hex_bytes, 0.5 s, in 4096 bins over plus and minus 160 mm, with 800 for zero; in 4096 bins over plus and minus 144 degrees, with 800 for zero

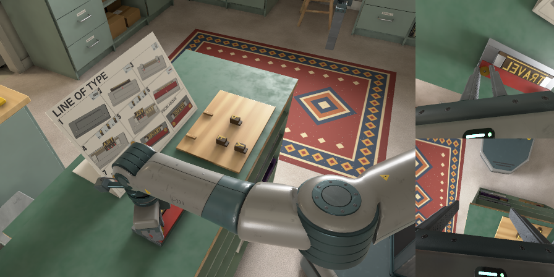R 375 509 887, 0 100 0, -37 0 -93, 128. L -143 710 341, 0 100 0, -8 0 100, 23. Camera 1604, -2 74 67, 100 3 0

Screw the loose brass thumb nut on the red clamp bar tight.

7FB8048018008008000007FA7FE8047FF8047FFBD9
